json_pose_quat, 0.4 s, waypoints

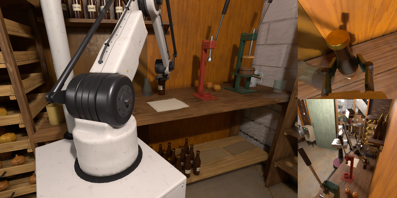R 736 579 126, 41 70 -58, 86 -50 0, 57. Base. Camera -93 -370 378, 56 77 -32, 80 -59 -2
{"arm": {"position": [0.736, 0.579, 0.126], "rotation": [0.229, -0.771, -0.442, -0.397], "gripper": 0.057}, "base": [0.000, 0.000, 0.000]}

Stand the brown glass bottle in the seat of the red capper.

{"arm": {"gripper": 0.084}}
